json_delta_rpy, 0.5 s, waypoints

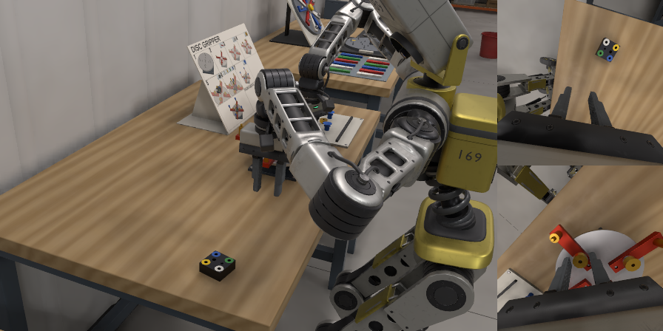R 332 -97 92, 0 0 -100, 46 89 0, 34. L 294 312 164, 0 0 -100, 100 1 0, 33. Base. Camera 12 1158 662, 32 -83 -45, -92 -38 5

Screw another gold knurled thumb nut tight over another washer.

{"right": {"position": {"x": 0.0, "y": 0.3, "z": -0.8}, "rotation": {"roll": 0.3, "pitch": 0.0, "yaw": 64.0}}, "left": {"position": {"x": 0.2, "y": -0.2, "z": 0.0}, "rotation": {"roll": 0.0, "pitch": 0.1, "yaw": 0.0}}}
